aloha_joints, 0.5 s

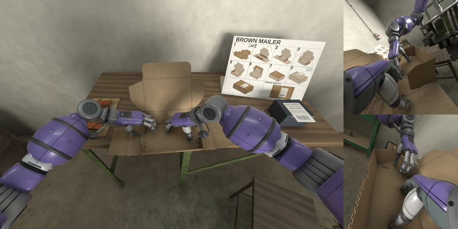R joints 69 34 -58 98 61 -59 -14, 491 -30 817, 1 1 -100, 44 90 2, 84, tips 15 -3 124, 21 96 125, 4 96 125, -13 97 122. L joints 52 38 -30 89 93 -65 -64, 492 115 832, 7 -33 -94, -20 92 -33, 57, tips 15 -11 125, 21 -82 125, 4 -83 125, -13 -84 121. Torso joints 427. Base. Head 0 48. Camera 164 0 1307, 67 0 -74, 0 -100 0
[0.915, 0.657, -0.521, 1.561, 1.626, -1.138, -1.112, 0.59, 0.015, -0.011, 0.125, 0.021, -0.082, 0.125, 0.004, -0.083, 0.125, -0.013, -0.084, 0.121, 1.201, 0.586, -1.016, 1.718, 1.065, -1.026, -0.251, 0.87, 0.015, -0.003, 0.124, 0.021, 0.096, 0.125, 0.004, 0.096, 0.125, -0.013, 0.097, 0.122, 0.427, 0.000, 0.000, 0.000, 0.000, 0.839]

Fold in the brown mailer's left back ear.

[0.824, 0.804, -0.391, 1.643, 1.752, -1.175, -1.135, 0.60, 0.015, -0.011, 0.125, 0.021, -0.083, 0.125, 0.004, -0.083, 0.125, -0.012, -0.084, 0.122, 1.195, 0.585, -1.021, 1.702, 1.070, -1.026, -0.262, 0.84, 0.013, 0.002, 0.125, 0.021, 0.101, 0.125, 0.003, 0.102, 0.127, -0.013, 0.102, 0.122, 0.426, 0.000, 0.000, 0.000, 0.000, 0.837]
